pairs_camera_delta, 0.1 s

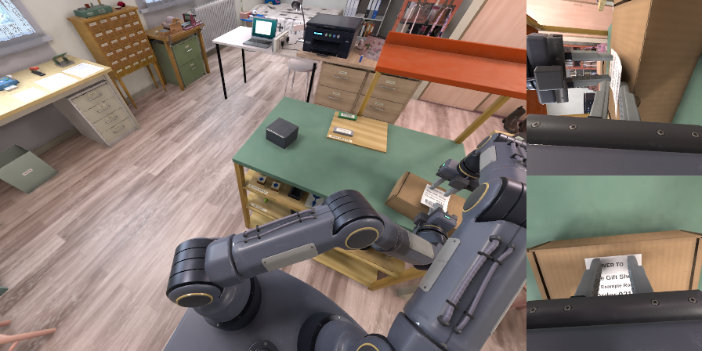R 637 50 679, 9 53 84, 75 52 -41, 34. L 573 110 628, 65 -45 62, -14 73 67, 12. Base. Camera 650, 0 -62 -79

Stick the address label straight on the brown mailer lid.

R: position x=+0 y=+4 z=+4 rotation rx=-0.1 ry=-0.1 rz=+0.1 grip=+1 | L: position x=-12 y=+8 z=-12 rotation rx=-1.0 ry=-1.0 rz=+0.8 | base forward=+0 left=+0 turn_left=+0.0
